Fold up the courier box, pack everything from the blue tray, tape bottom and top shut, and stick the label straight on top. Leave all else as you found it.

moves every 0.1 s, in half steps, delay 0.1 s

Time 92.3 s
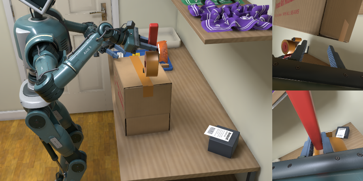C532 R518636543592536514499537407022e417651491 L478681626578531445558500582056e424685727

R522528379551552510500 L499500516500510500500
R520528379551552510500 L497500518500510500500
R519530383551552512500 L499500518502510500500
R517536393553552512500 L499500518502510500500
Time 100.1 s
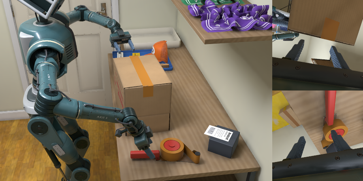C532 R512732500541589521487483598070e420656476 L484683643536534413592500539070e408662739

R505488544527472491500 L495522547498500500500
R505488544527472489500 L497524530493502507500
R505488546527474491500 L502524516487502512500
R505488544527474491500 L507524505483504514500
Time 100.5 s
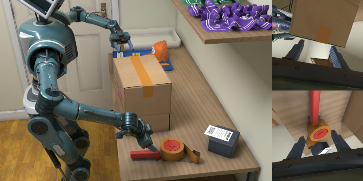C532 R513730508541581543469468590070e421656477 L484687650535532412592504538070e403664740

R503486544527472491500 L508528501483504514500
R501486542527472489500 L508528499483504514500
R503486544527474489500 L508530499483502514500e509538489
R503486542527474491500 L510530497481502514500e509546487
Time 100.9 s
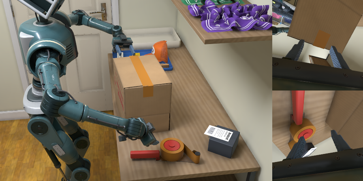C532 R513727518534566567448454572070e427657478 L486693650529523407592520534070e405671739

R501486542527474491500 L510530497482502514500e508548485
R501486542527474491500 L510530499483502514500e508546483
R501484542525472491500 L510530499483502514500e508548479
R501484540525472491500 L510530499483504514500e507550477
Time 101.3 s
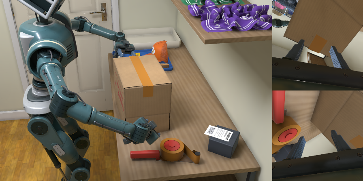C532 R513724526525551582435446553070e432660481 L487699650526516405590531529070e406679736

R498486538527474491500 L510530499483504514500e507550475
R498486538527474491500 L510530497483502514500e505548475
R498484538527474491500 L509530495483502514500e505548473
R501484540527474489500 L509532493485502512500e507548469
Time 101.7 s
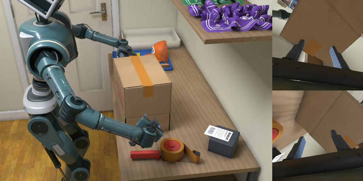C532 R513721535508530595422442525070e440672487 L490706649522505403587545522070e408691730

R498486538525474489500 L509534489487502510500e506548465
R498484538525472491500e540550548 L510542479e506550461
R498484536527472491500e541556556 L509546469e505552457
R498488536527474491500e544554565 L508540467e503546459
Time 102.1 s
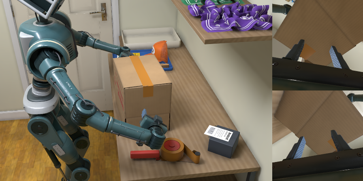C532 R513718543491512599416446499070e448683496 L492714645520500402585550518070e409702722

R496490539525476491500e542544566 L507528469e502536464
R490500551516484496500e517538542 L505516475
R487510564e489536513 L505506477
R489508558e480528498 L506500479
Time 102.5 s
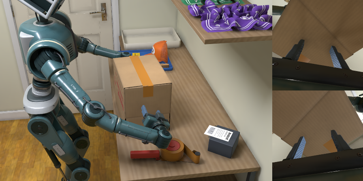C532 R511717552480500598415450482070e453689505 L493718640520500402585550518070e410707717

R493502543500500500500e484522502 L504500479
R496500521
R497500510 L501500494
hold
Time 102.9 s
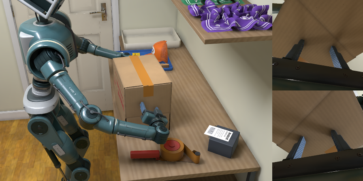C532 R510718558481500598415450483070e450694505 L493718637520500402585550517070e411707715

hold
R495498511 L503498492
R495494513 L503494490
R495478513e494506497 L503480490
R495464513e491504493 L503464490500498502500
